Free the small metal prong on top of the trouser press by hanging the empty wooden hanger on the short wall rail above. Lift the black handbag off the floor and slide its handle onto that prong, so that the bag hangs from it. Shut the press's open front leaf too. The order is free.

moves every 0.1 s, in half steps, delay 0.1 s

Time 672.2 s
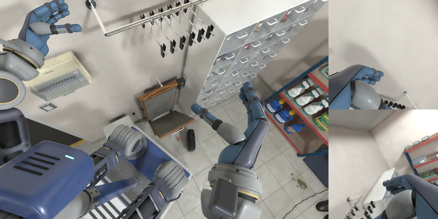C568 R527557276463516592593496538081t513490603i518589604m503590605r489590602e464605196 L444556330582505558557503418081t513510603i518411604m503411605r489410602e420612222

hold
L499500498t506497501i500497499m500499500
Lt531478501i501492497m500492499r500497499
R499498498 Lt548452489i503479488m500481496r499489496
R499498498 Lt542431472i504474481m500470487r497477488
Lt509426460i504478481m500472483r496475483
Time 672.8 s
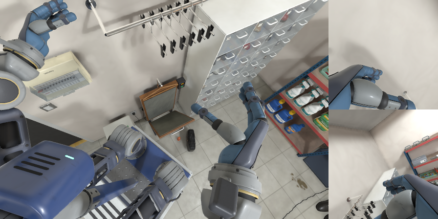C568 R527557276463516592593496538081t513490603i518589604m503590605r489590602e464605196 L444557330582505558557503418077t543491604i519402600m503401604r489406601e420612222

Lt489447469i502488488m500485489r497482486
Lt484471482i501496496m500491492r499493493
Lt493491493i500501500m500496497
Lt496497499i499515508m501507505r500504504
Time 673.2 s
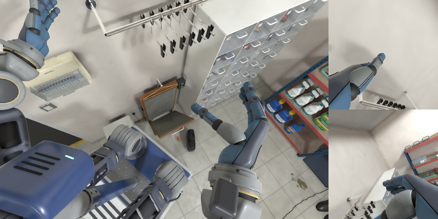C568 R527557276463516592593496538081t513490603i518589604m503590605r489590602e464605196 L444557330582505558557503418026t554417564i522383586m503375589r486381585e420612222

Lt500502502i498534509m501530514r501519511
Lt502504504i498542500m501547508r502539510
Lt503503503i499531493m500543498r503541502
Lt503503501m500526493r502530495
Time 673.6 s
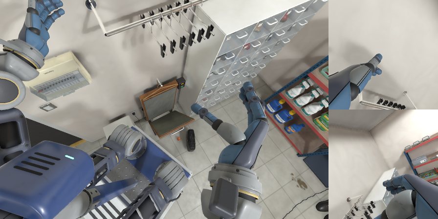C568 R527557276463516592593496538081t513490603i518589604m503590605r489590602e464605196 L444557330582505558557503418000t552417565i520417595m504403600r487402596e420612222

Li500505497m500510496r501514495
Lt501501501m500504499r500506497
Lt500501501r500503498
R499502498 L500502500
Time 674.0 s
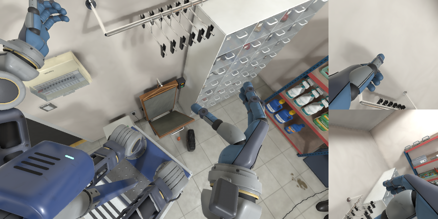C568 R527557276463516592593496538081t513490603i518589604m503590605r489590602e464605196 L444557330582505558557503418000t554419566i520432588m504428594r489432591e420612222

R499510498e500512500 L500510500r500501499e500510500
R499522498e500524500 L499520498e500522500
R500532500e501534502 L499532498e501534502
R500542500e500540500 L500540500e500542500
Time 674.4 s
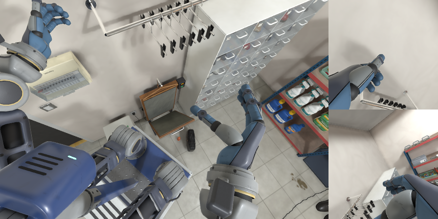C568 R527559276463516592593496538081t513490603i518589604m503590605r489590602e464608196 L444559330582505558557503418000t554420567i520432588m504429594r489434589e420615221

R500550500e498546497 L500550500e498546497
R499548498e498546497 L499548498e498546497
R499546498e499544498 L499546498e499544498
R499542498e500542500 L499542498e500542500
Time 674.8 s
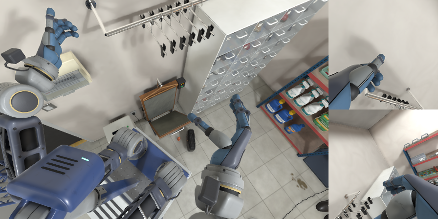C568 R527570276463516592593496538081t513490603i518589604m503590605r489590602e464617196 L444569330582505558557503418000t554420567i520432588m504429594r489434589e420624221

R499540498e500542500 L500542500e500542500
R499542498e500542500 L500542500e500542500
R500540500e500542500 L499540498e500540500
R500540500e500540500 L499538498e500540500
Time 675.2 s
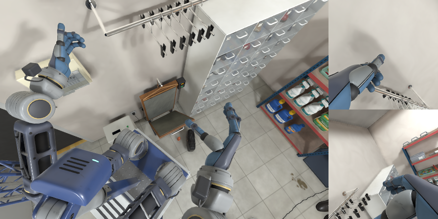C568 R527579276463516592593496538081t513490603i518589604m503590605r489590602e463626196 L444579330582505558557503418000t554420567i520432588m504429594r489434589e420634221

R499538498e501540502 L499538498e501540502
R499540498e501542502 L500540500e501542502
R500544500e500544500 L500544500e500544500
R500542500e500542500 L500542500e500542500
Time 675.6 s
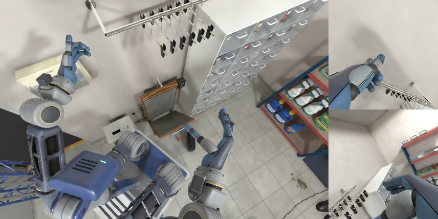C568 R527588276463516592593496538081t513490603i518589604m503590605r489590602e463635196 L444587330582505558558503418000t554420567i520432588m504429594r489434589e420642221

R499538498e500540500 L499540498e500540500
R499538498e500540500 L499538498e500540500
R499540498e500540500 L499538498e500540500
R500538500e500540500 L499538498e501540502
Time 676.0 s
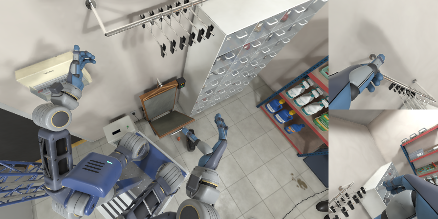C568 R527597276463516592593496538081t513490603i518589604m503590605r489590602e463644196 L444596330582505558557503418000t554420567i520432588m504429594r489434589e420651221

R500538500e501540502 L500538500e501540502
R500534500e502540503 L500534500e502538503
R499526498e503532505 L500526500e501532506
R499514498e502520503 L499514498e501518502
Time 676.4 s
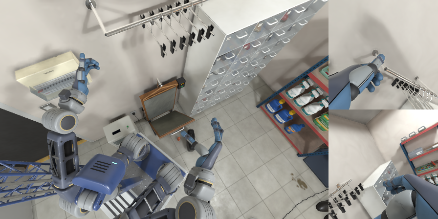C568 R527605276463516592593496538081t513490603i518589604m503590605r489590602e464653196 L444604330582505558558503418000t554420567i520432588m504429594r489434589e420660221

hold
hold
hold
hold
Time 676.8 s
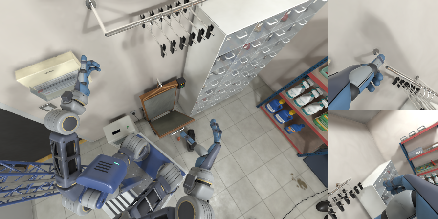C568 R527607276463516592593496538081t513490603i518589604m503590605r489590602e464655196 L444606330582505558557503418000t554420567i520432588m504429594r489434589e420662222

L501514513498502501500
L503528528497502502500
L506544545496504505500
L510558557494506506500
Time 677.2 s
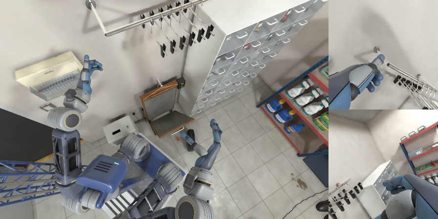C568 R527607276463516592593496538081t513490603i518589604m503590605r489590602e464655196 L445610334582507557557502418000t554420567i520432588m504429594r489434589e419662223

L512568567493506509500
L513572573494504510500
L513574573497504511500
L517574571498502513500
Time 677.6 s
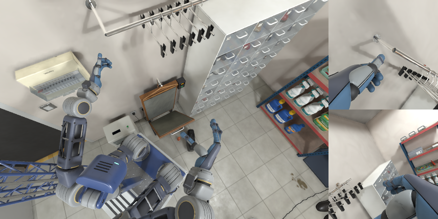C568 R527607276463516592593496538081t513490603i518589604m503590605r489590602e464655196 L447625349584514553553502415000t554420567i520432588m504429594r489434589e414660229

L518572570500500516500
L521572571501500518500e509468543
L525574569502498520500e518464545
L526574568503496521500
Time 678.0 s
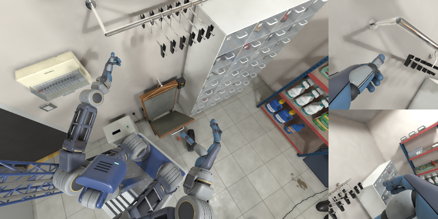C568 R527607276463516592593496538081t513490603i518589604m503590605r489590602e464655196 L451642364582524552552508415000t554420567i520432588m504429594r489434589e412654238

L528572567504494523500
L532572565507492524500
L535572563507492524500
L539572563505492525500
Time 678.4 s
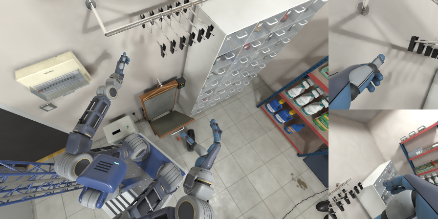C568 R527607276463516592593496538081t513490603i518589604m503590605r489590602e464655196 L457658379574536557553521418000t554420567i520432588m504429594r489434589e416647250

L541572562504490523500
L543574561504488523500
L544574558503488524500
L544576555502488522500
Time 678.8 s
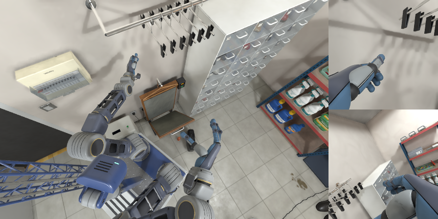C568 R527607276463516592593496538081t513490603i518589604m503590605r489590602e464655196 L466674393562547563554532422000t554420567i520432588m504429594r489434589e429637267

L544578551501486521500
L539582547501486521500
L534588542498486520500
L529592537498486520500
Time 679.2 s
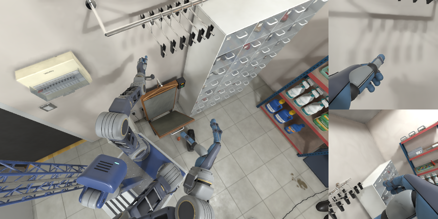C568 R527607276463516592593496538081t513490603i518589604m503590605r489590602e464655196 L474692404548556568555541428000t554420567i520432588m504429594r489434589e452633285

L521596527498486520500
L512600521499488517500
L504602511499488517500
L498602504498488515500
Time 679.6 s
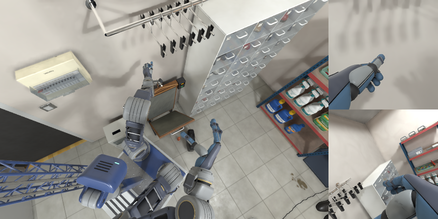C568 R527607276463516592593496538081t513490603i518589604m503590605r489590602e464655196 L477714410533562571556547432000t554420567i520432588m504429594r489434589e472637303

L495602499499490514500
L491604493501492513500
L495604487500494512500
L494602482499494510500e575580560
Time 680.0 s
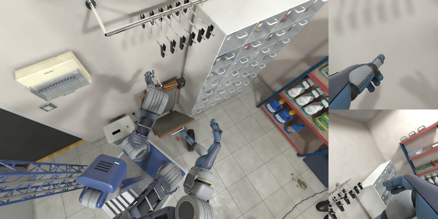C568 R527607276463516592593496538081t513490603i518589604m503590605r489590602e464655196 L476736410521566572555553436000t554420567i520432588m504429594r489434589e489649319

L497602479501494509500e573588557
L500602477502496508500
L505602474502496508500
L510600473502498508500
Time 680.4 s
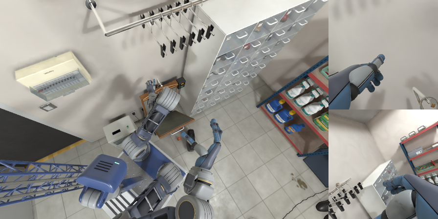C568 R527607276463516592593496538081t513490603i518589604m503590605r489590602e464655196 L476759406514567573554557438000t554420567i520432588m504429594r489434589e504668332

L515600470504500507500
L517598469503500505500
L517590469503500505500
L514578473
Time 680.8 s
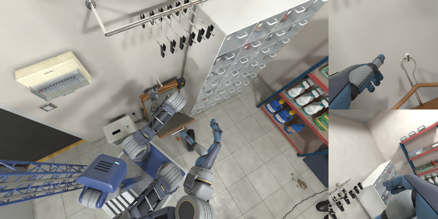C568 R527607276463516592593496538081t513490603i518589604m503590605r489590602e464655196 L479780400510566575551561439000t554420567i520432588m504429594r489434589e515691339

L511558479501500502500
L508538486501500502500
L503518494
hold
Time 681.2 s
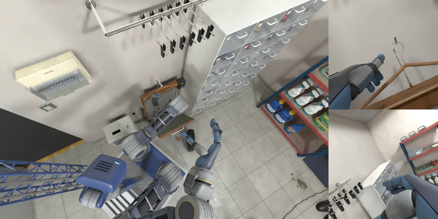C568 R527607276463516592593496538081t513490603i518589604m503590605r489590602e464655196 L482792396509565576550563440000t554420567i520432588m504429594r489434589e520705340

hold
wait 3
L499496498
hold
hold
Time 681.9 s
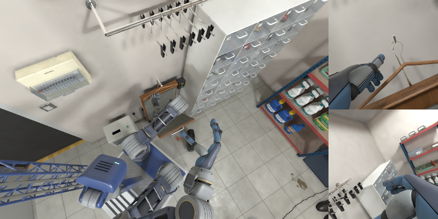C568 R527607276463516592593496538081t513490603i518589604m503590605r489590602e464655196 L482792396509565576550563440000t554420567i520432588m504429594r489434589e520706340

hold
L492498514
L487498533501498502500
L482498548
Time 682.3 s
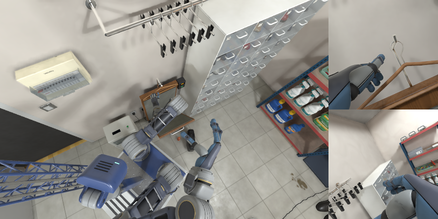C568 R527607276463516592593496538081t513490603i518589604m503590605r489590602e464655196 L481792398509565576550563440000t554420567i520432588m504429594r489434589e520706340

L480500556501500502500
L479502559501500502500
L482508555501498502500
L486520539
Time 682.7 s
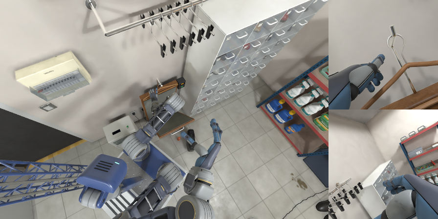C568 R527607276463516592593496538081t513490603i518589604m503590605r489590602e464655196 L476792410507564576549564441000t554420567i520432588m504429594r489434589e515707345

L490532522
L496534509
L500528500
L501516497
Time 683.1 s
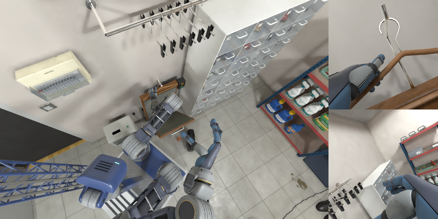C568 R527607276463516592593496538081t513490603i518589604m503590605r489590602e464655196 L475799415507564576550564441000t554420567i520432588m504429594r489434589e513713348

hold
hold
hold
Li499511494m500512493r501512494
hold
